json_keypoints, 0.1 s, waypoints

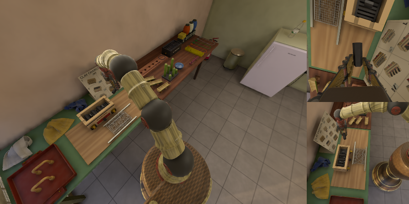R 782 -81 175, 1 -12 -99, 89 44 -5, 29. Base. Camera 37 143 953, 43 -38 -82, -66 -76 0
{"arm": {"points": [780.7, -66.1, 294.2, 759.6, -91.7, 176.3, 803.5, -69.9, 173.9]}, "base": [0.0, 0.0, 0.000]}

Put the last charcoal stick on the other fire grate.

{"arm": {"points": [779.0, -36.3, 293.9, 761.8, -65.7, 176.8, 797.2, -39.6, 173.4]}, "base": [-0.1, -0.1, 0.000]}
